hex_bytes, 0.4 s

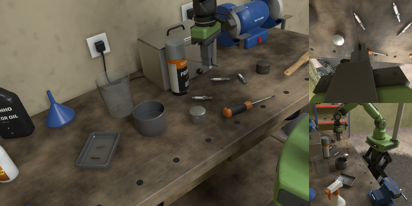R 114 385 748, 1 100 -1, 64 0 76, 4. Camera 551, -9 57 82, 99 15 0

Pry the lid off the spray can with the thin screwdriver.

7FC80086580590F810FFF
